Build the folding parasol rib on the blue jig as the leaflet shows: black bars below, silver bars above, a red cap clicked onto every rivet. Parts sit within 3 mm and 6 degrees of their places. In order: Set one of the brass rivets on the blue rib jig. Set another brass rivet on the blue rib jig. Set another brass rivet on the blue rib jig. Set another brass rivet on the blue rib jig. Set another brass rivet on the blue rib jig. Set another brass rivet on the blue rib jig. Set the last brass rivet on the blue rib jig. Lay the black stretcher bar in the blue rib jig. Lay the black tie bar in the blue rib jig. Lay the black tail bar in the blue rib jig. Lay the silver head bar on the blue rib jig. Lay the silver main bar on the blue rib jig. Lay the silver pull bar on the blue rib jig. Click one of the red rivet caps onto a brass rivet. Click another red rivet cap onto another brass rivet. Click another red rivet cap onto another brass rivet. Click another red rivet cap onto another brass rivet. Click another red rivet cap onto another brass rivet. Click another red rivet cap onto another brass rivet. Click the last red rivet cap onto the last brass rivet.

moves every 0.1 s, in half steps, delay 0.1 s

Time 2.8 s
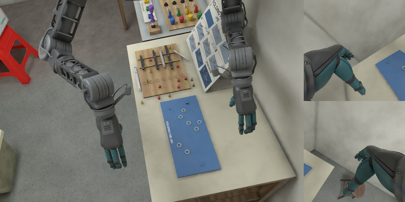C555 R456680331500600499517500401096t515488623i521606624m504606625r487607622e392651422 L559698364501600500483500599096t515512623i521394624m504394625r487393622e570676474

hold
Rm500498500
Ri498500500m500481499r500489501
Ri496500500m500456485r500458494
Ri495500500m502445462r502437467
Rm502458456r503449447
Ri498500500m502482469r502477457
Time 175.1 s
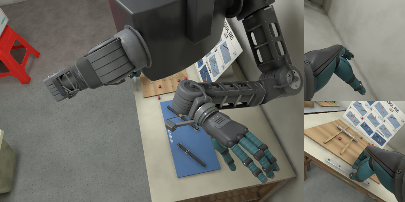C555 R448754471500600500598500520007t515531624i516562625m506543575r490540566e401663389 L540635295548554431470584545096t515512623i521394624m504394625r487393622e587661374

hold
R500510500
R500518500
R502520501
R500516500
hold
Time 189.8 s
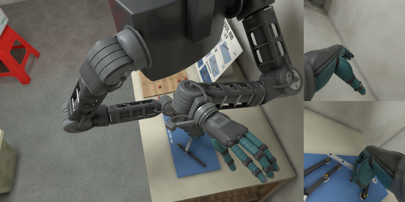C555 R521752376504600496589494454002t517534606i519557608m506544565r490542557e413680364 L540635295548554431470584545096t515512623i521394624m504394625r487393622e587662374

hold
hold
R500502500502496501500
R500504503502494501500
R499504502
R499504502500498500500
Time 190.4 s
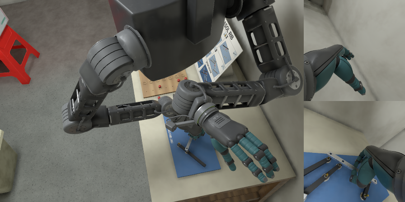C555 R521753376504600497590495456002t518534606i519557608m506544565r490542557e413680363 L540635295548554431470584545096t515512623i521394624m504394625r487393622e587662374

R501504498
R503504497
R503504497
R503506497e505502491
R501508498
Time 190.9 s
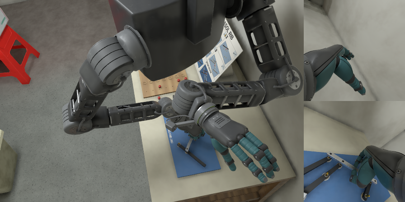C555 R522754375504600497590495457002t518534606i519557608m506544565r490542557e414680362 L540635295548554431470584545096t515512623i521394624m504394625r487393622e587662374

R499508502
hold
hold
hold
hold
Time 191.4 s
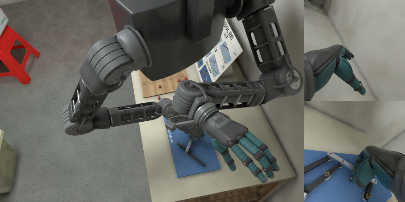C555 R522755376504600497590495457002t518534606i519557608m506544565r490542557e414680362 L540635295548554431470584545096t515512623i521394624m504394625r487393622e587661374

R500504500
R500508500
R500508500
R498508499t500502499i500496498
Rt500501500i500499500
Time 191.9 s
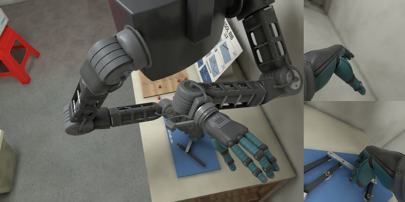C555 R522757376504600497590495457002t518534606i519557608m506544565r490542557e415681362 L540635295548554431470584545096t515512623i521394624m504394625r487393622e587661374

Rt500499500i500501500
Rt500496502i500503500
Rt500495501i500505500
Rt500496500
Rt500500499i500504500m500499504r500499503
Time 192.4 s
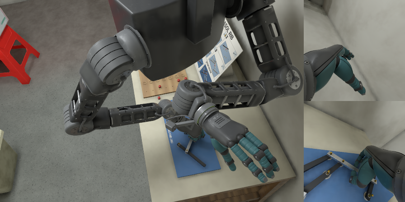C555 R521757375504600497590495457007t518530608i519560608m506544565r490542557e415681362 L540635295548554431470584545096t515512623i521394624m504394625r487393622e587661374

Rt500501499m500500506r500499505
Ri499501499m500499507r500499506
R500492500m500500505r500499505
R500482500m500500504
R500474500r500499502
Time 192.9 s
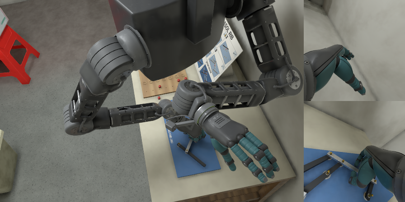C555 R522757375504600497590495457009t518530607i518564608m506543572r490541564e414680362 L540635295548554431470584545096t515512623i521394624m504394625r487393622e587661374

R500468500r500500501
R500464500r500500501
R500466500
R500476500
R500484500
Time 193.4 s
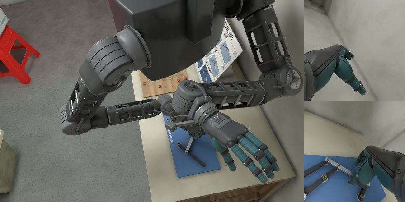C555 R521748375504600497590495457009t518530607i518564607m506543574r490540566e412679361 L540635295548554431470584545096t515512623i521394624m504394625r487393622e587661374

hold
hold
hold
Rt500500501i500501503
Rt500494508i498509511
Rt501480516i497525517
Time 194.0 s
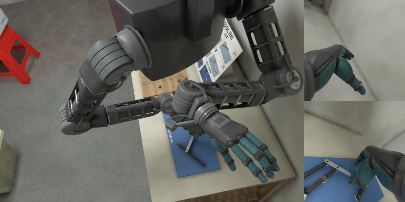C555 R521746375504600497590495457010t518530607i518565610m506543574r490540566e412679361 L540635295548554431470584545096t515512623i521394624m504394625r487393622e587661374

Rt500466516i498534513
Rt498468509i500528505
Rt498477501
Rt497490498i500507498
Ri500503499
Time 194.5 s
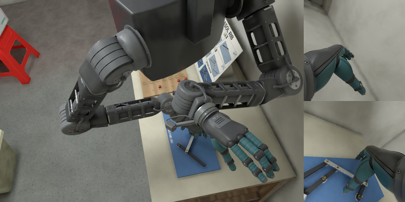C555 R521746375504600497590495457068t516491624i515603625m506544574r490540566e412679361 L540635295548554431470584545096t515512623i521394624m504394625r487393622e587661374

hold
R500498500t500502501i500496501
R498490509t500511501i500488501
R493478523500498500500t500512501i500488501
R487474549500496500500t500512500i500491499
R481478575500494500500t500508500i500491499e490492531
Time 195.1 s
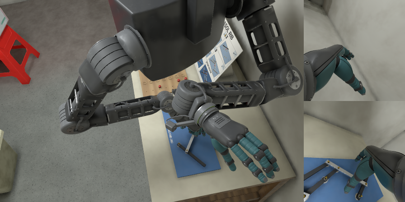C555 R521744378504600497590495457058t515496624i515593626m506544574r490540566e411678362 L540635295548554431470584545096t515512623i521394624m504394625r487393622e587661374

R476484596500492500500i500488500e492492538
R474490604502490501500t500503498i500487500e492490543
R473494609502488501500t500510499i500488500e495490546
R473498609502486501500t500512500i500488500e498492543
R473500609502484501500t500512500i500489500e500492540
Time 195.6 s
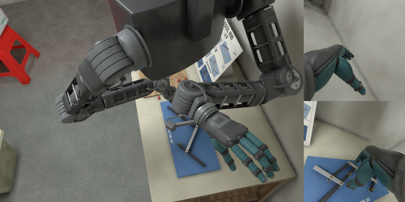C555 R514740403504600498593496465038t515507624i515576625m506544574r490540566e409676373 L540635295548554431470584545096t515512623i521394624m504394625r487393622e587661374

R472500607500482500500t500511500i500495500e502494538
R473498609502480501500t500510500i500496500e503494537
R473498609502478501500t500510500e507496535
R473500609502478501500t500503500i500493499e511496536
R472502607500478503500i500499500e512498539
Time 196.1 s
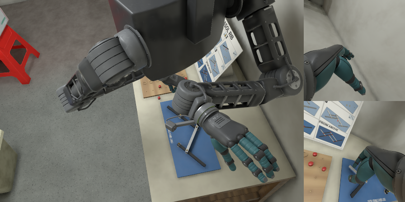C555 R507740432503600499598497481015t515525624i515566625m506544574r490540566e409674383 L540635295548554431470584545096t515512623i521394624m504394625r487393622e587661374

R473498609500478503500t501505499i501494499e515498541
R473498609502480501500t501516496i502487496m500500497r500500497
R473500609502480501500t500501500i499500500m499500500r500501500
R472500607502480501500t500497501i499507501m500500501r500500501
R473500609502484501500t499493502
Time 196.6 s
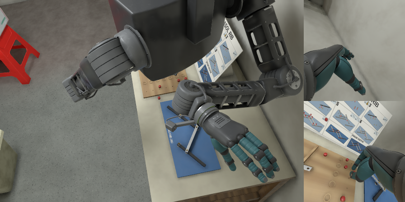C555 R499740461502600499600498501000t516535622i517555623m506544573r490540564e414673395 L540635295548554431470584545096t515512623i521394624m504394625r487393622e587661374

R473502609502486501500
R473504609502488501500
R473506606502490501500
R476512596500492503500
R481520578500494503500
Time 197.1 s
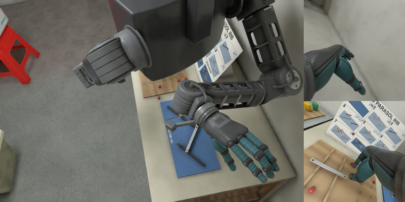C555 R491741491501600500599499514011t515528624i516565625m506544575r490540566e423670410 L540635295548554431470584545096t515512623i521394624m504394625r487393622e587661374

R487526552502496501500
R492532528
R497532510
R499526504
R499518502
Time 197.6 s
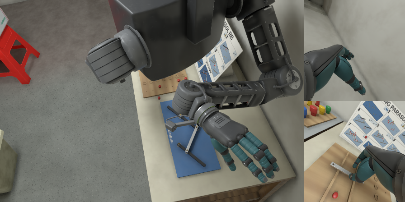C555 R488748503500600500599500517011t515528624i516565625m506544575r490540566e433669418 L540635295548554431470584545096t515512623i521394624m504394625r487393622e587661374

R500512500
R501508498
hold
R500500500
hold
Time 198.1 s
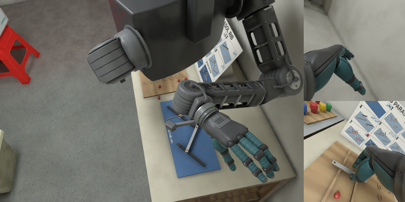C555 R488751503500600500599500517011t515528624i516565625m506544575r490540566e435670418 L540635295548554431470584545096t515512623i521394624m504394625r487393622e587661374

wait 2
R500508500
R500516500
R501518498
R500516500
hold
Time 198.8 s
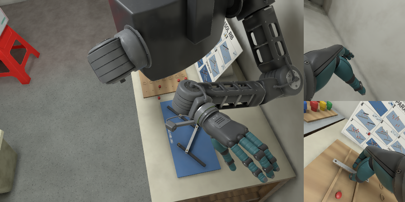C555 R488754503500600500599500517011t515528624i515565625m506544575r490540566e437670419 L540635295548554431470584545096t515512623i521394624m504394625r487393622e587661374

hold
hold
Rt500505500i500497500
hold
Ri500497500
Rt500504500i500496500
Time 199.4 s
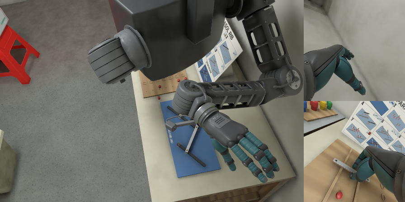C555 R488755503500600500599500517007t515532624i516563625m506544575r490540566e438671419 L540635295548554431470584545096t515512623i521394624m504394625r487393622e587661374

Rt500504500
Rt500504500i500496500
Rt500499500i500496500
Rt500502499i500498499m500500499r500500499
R500496500m500500498r500500498
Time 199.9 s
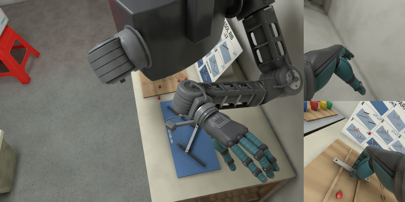C555 R488755503500600500599500517002t515535625i516560626m506544575r490540566e438670419 L540635295548554431470584545096t515512623i521394624m504394625r487393622e587661374

R500486500t500505499i500498499m500500497r500500497
R500476500
R500470500m500500498
R498470499
R500476500
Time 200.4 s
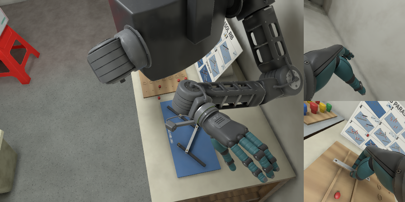C555 R488750503500600500599500517001t515536624i516560625m506544572r490540563e435670418 L540635295548554431470584545096t515512623i521394624m504394625r487393622e587661374

R500486500
hold
hold
hold
hold
